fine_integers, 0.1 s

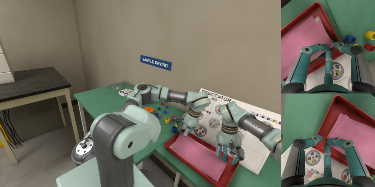R 548 -75 78, 0 -19 -98, 0 98 -19, 13, tips 0 -26 146, 8 2 142, -8 2 142. L 541 148 79, 0 19 -98, -1 98 19, 12, tips 0 26 147, 11 -3 143, -5 -1 141. Base. Camera -49 -142 616, 59 68 -44, 76 -65 3
54847,-7488,7837,-62,31254,-3048,1259,0,-2632,14642,793,220,14186,-802,224,14187,54102,14756,7903,89,-31266,-2999,1226,0,2630,14676,1076,-300,14279,-483,-92,14136,0,0,0

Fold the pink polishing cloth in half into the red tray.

55751,-7477,7008,-45,31235,-3041,0,0,-2613,14638,97,93,13827,-108,97,13828,54962,14849,6964,97,-31272,-2999,0,0,2588,14645,446,-226,14010,112,74,13808,-1,-2,0
